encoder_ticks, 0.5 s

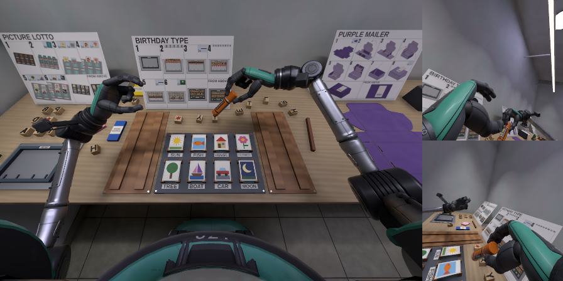R joints 41 34 -24 91 103 -65 -31, 526 -71 187, -12 66 -74, 54 67 51, 20, tips 15 28 124, 23 63 125, 6 62 125, -10 42 56, -22 41 51. L joints 4 26 13 103 135 -62 -28, 453 206 244, 0 -100 0, -77 0 -64, 50, tips 15 -14 125, 23 -80 125, 6 -80 126, -10 -40 66, -21 -39 59. Torso joints 252. Base. Head 0 48. Camera 127 0 493, 57 0 -82, 0 -100 0
2515,2434,1773,3088,3221,1312,1701,20,15,28,124,23,63,125,6,62,125,-10,42,56,-22,41,51,2098,2340,2194,3216,3581,1337,1725,50,15,-14,125,23,-80,125,6,-80,126,-10,-40,66,-21,-39,59,252,0,0,2048,2049,2599

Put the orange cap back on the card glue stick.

2663,2434,1667,2998,3092,1207,1653,5,17,46,119,22,50,121,6,57,124,-10,43,56,-21,41,51,2098,2340,2194,3216,3581,1337,1725,51,15,-14,125,23,-79,125,6,-80,126,-10,-40,66,-20,-39,59,252,0,0,2048,2049,2598
